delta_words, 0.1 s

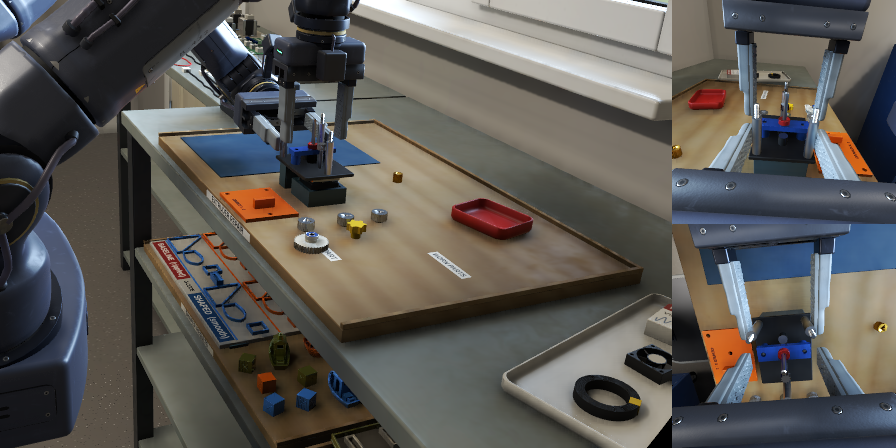R -5 303 1038, 0 100 0, 89 0 46, 70. L -22 325 1070, 45 13 -88, -89 0 -46, 65. Camera 405, 3 39 92, 100 -8 0

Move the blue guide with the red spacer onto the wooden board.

R down 18 tipaway 0 L down 2 tipaway 0 close 10
